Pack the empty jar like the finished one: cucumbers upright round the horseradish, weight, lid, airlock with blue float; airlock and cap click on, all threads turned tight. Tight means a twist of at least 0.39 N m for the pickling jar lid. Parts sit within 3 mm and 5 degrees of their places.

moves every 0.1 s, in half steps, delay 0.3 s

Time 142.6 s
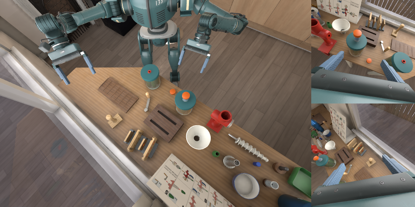C568 R406622328525571434407500464110e361627419 L523662355465571439413500549110e595665422

hold
B500503498
B500506496
R501500499 B501509494
B501511492
B501514490
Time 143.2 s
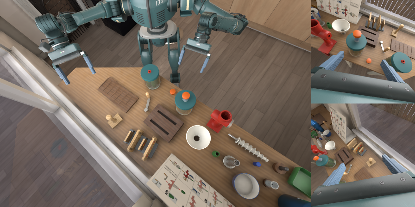C568 R406622328525571434406500465110e362627419 L523662354465571439413500550110e595665421

B502517488
B502519486
B502521485
B502524483
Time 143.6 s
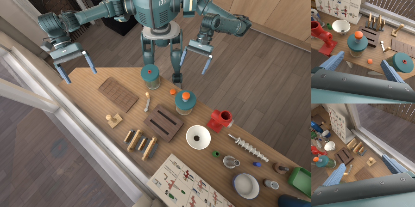C568 R407622329523571433405500468110e366627421 L526662352463571440415500552110e599665417

B502526481
B503528480
B503530479
B503532478
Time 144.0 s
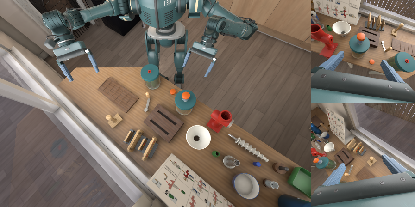C568 R410622331520571432404500473110e373627425 L529662348460571442417500556110e606665409

B503533476
B504535475
B504536474
B504538473
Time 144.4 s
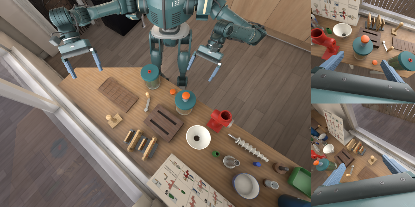C568 R414622333515571431402500479110e383627430 L534662342456571444421500562110e614665398

B504539473
B504539472
B504539472
B504540471
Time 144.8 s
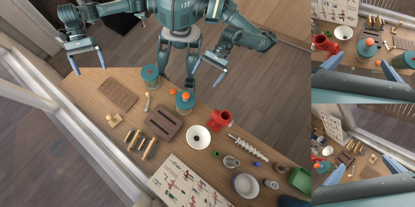C568 R418622335509571430401500487110e396627434 L539662335452571448426500568110e624665383

B504540471
B504540471
B504540472
B504540472
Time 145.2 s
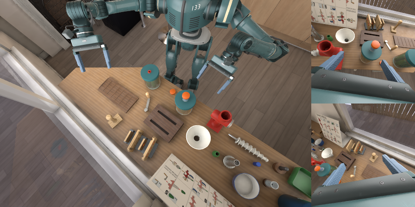C568 R423622338503571429400500495110e409627438 L543662326448571452433500574110e632665368

B504539473
B504538473
B504537473
B503536474
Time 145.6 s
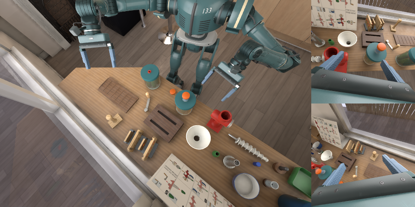C568 R428622339497571429400500504110e423627440 L547662318444571457439500579110e639665352

B503534476
B503533477
B503532477
B503530479
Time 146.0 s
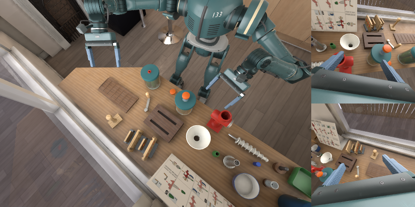C568 R433622340492571430401500512110e435627441 L550662310441571461445500584110e644665336

B503527480
B502525482
B502523483
B502521486
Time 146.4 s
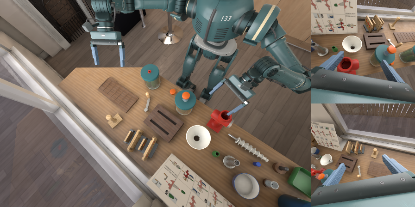C568 R437622341487571430402500518110e446627441 L552662303438571465451500587110e647665323

B502518487
B501516489
B501513491
B501510493
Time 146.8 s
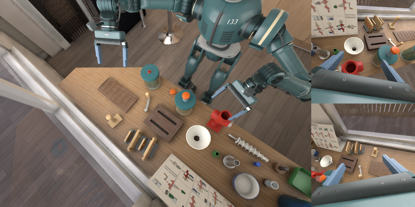C568 R440622341484571431403500522110e453627441 L553662298437571468455500589110e649665314

B501508494
B500505496
hold
hold
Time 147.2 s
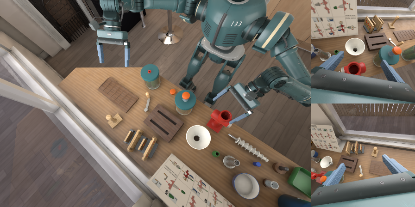C568 R441622341483571431403500525110e457627441 L553662295436571470457500590110e650665309

hold
hold
hold
hold
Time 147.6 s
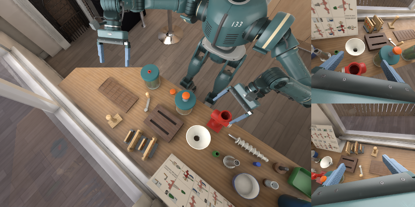C568 R441622341482571431403500525110e458627441 L553662295436571470457500590110e650665309

hold
L515508481500488500496
L528516460500476500500
L541522444500468500496
L545526437500464500496
L548526435500462500496
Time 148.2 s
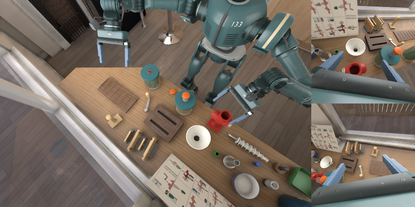C568 R441622341482571431403500525110e458627441 L555663293438571466452500588106e653665310

L548526435500462500496
L550524436500462500496
L550524436501462499496
L550524436501460499496
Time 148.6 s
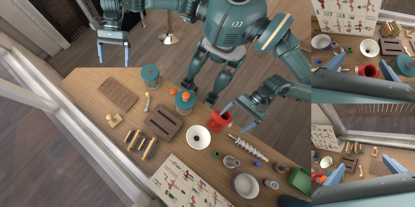C568 R441622341482571431403500525110e458627441 L564668279449571451431500572098e660663313

L548524437500462500496
L551524438500462500496
L551524438500462500496
L549524439500460500496
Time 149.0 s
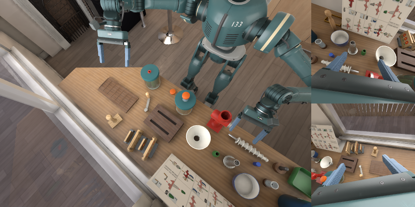C568 R441622341482571431403500525110e458627441 L575673266465571439413500549090e662663315

L549526439500460500496
L551530440500462500496
L551534440500462500496
L551540440501462499496
